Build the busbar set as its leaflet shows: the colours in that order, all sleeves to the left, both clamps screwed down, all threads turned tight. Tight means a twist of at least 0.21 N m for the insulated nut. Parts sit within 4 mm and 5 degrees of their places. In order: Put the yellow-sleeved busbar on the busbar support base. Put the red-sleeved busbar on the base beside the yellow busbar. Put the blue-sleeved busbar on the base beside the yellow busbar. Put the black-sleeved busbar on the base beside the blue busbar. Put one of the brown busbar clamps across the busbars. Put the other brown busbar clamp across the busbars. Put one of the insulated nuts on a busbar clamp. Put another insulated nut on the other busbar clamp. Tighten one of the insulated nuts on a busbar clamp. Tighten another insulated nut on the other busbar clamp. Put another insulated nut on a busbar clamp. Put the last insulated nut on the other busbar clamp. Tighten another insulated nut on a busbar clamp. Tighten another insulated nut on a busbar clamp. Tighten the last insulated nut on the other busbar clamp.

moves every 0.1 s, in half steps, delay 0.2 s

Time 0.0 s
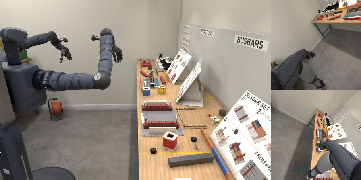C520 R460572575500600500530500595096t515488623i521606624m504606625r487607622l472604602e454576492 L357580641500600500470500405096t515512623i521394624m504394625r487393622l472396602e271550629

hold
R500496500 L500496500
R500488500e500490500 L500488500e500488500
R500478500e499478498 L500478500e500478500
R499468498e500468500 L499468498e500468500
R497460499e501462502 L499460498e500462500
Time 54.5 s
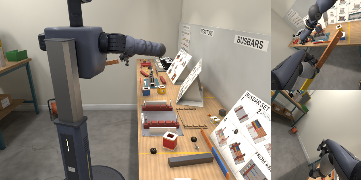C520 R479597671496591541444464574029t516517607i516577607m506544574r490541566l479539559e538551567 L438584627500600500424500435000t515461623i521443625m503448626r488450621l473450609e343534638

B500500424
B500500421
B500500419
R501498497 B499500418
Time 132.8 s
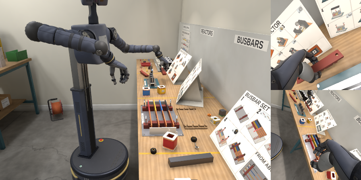C520 R473583510500600499576500565025t515527625i521567625m504567625r487567621l472569609e381514491 L564620706485599500401485499025t515475624i523435626m507434625r490457556l478458551e475573739

L515496369500538500500
L517498368499538498500
L514498367499540498500
L508498369499540498500
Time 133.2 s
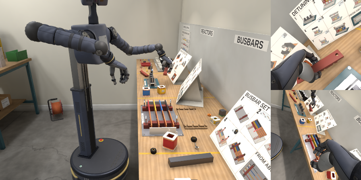C520 R474583509500600500576500565025t515527625i521567625m504567625r487567621l472569609e381514491 L567617679486599504404485526025t515475624i523435626m507434625r490457556l478458551e487580726

L504498370499538498500
L498498369497538499500
L489496370497538499500
L480498371499538498500
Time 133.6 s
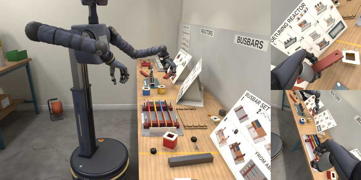C520 R473583509500600499576500565025t515527625i521567625m504567625r487567621l472569609e381514492 L569617654488599507414486550025t515475624i523435626m507434625r490457556l478458551e496584713

L474498373499536498500
L467498375497536499500
L458498377498536501500
L452498378500536500500
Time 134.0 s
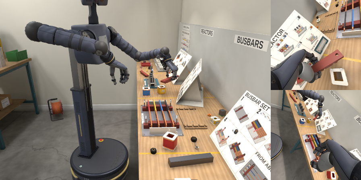C520 R473583509500600500576500565025t515527625i521567625m504567625r487567621l472569609e381514492 L565617621491599510435487575025t515475624i523435626m507434625r490457556l478458551e505586691

L445496380499534498500
L442498382497534499500
L441498383497534499500
L442498385497532499500
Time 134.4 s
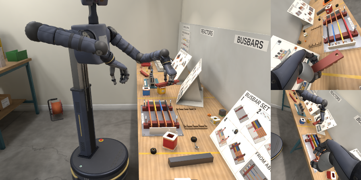C520 R474583509500600500576500565025t515527625i521567625m504567625r487567621l472569609e381514491 L554617594494599511458487590025t515475624i523435626m507434625r490457556l478458551e508586673

L442498385498532501500
L442500385500534500500
L444508393499532498500e496470416
L451520410497526499500e502462436
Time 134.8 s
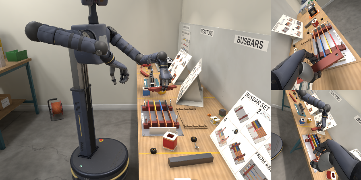C520 R473583509500600500576500565025t515527625i521567625m504567625r487567621l472569609e381514491 L541617568496599512482488598025t515475624i523435626m507434625r490457556l478458551e507582653

L473534449498514501500t503481495m499510496e504472466
L493542486498504501500e504490492
L502530503e506496506
L503510505e507494507
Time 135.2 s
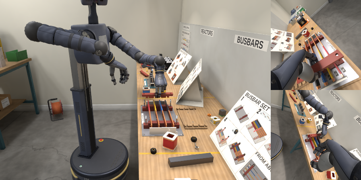C520 R473583509500600500576500565025t515527625i521567625m504567625r487567621l472569609e381514491 L533622552498599512498488599025t515475624i523435626m506434625r490457556l478458551e507577644

hold
hold
L499498498
hold
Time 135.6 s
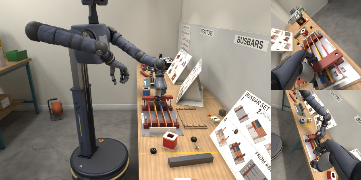C520 R473583509500600500576500565025t515527625i521567625m504567625r487567621l472569609e381514491 L533626552498599512498488599025t516475624i523435626m506435625r490457556l478458551e508576645

hold
L501498502498504501500
L503498501497506502500e507492503
L502500499497504502500e509488503
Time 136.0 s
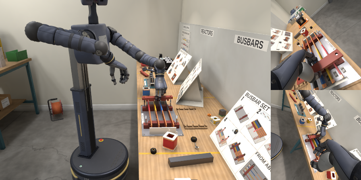C520 R473583509500600500576500565025t515527625i521567625m504567625r487567621l472569609e381514491 L533626552498599511498489599025t516475624i523434626m506435625r490457556l478458551e508576645

L503506501e507490503
L501518502e504494499
L501526502e506492501
L498530501e504492499
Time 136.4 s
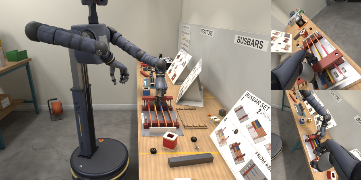C520 R473583509500600500576500565025t515527625i521567625m504567625r487567621l472569609e381514491 L534627552497599510501490600025t516475624i523435626m506435625r490457556l478458551e510574645

L498526501t501481495i499511497e504492499
L500516500e503492498
Le504492499
L500498500
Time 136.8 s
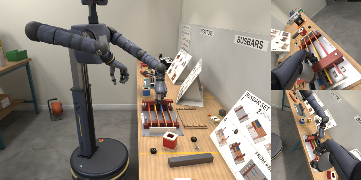C520 R473583509500600500576500565025t515527625i521567625m504567625r487567621l472569609e381514491 L534634552497599510501490599025t516475624i524435626m506435625r490457556l478458551e511572645

hold
hold
Lt500490498i500506498m500505498
Lt500501500i500501500m500501500e506490501
L498496501t500501500i500498500m500498500
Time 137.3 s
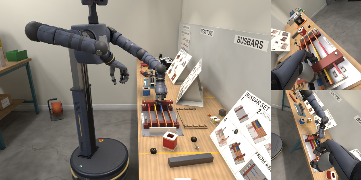C520 R473583509500600500576500565025t515527625i521567625m504567625r487567621l472569609e381514491 L534634552497599510501490600026t516475624i524435626m506434625r490457556l478458551e511572645

Lt500502500i499497500m500497500e508488502
L500492500t500503500i500496500m500496500
L500484500t500507500i500491500m500492500r500501502l500501501e509484503
L498468501t500513500i500485500m500486500r501503503l501503503
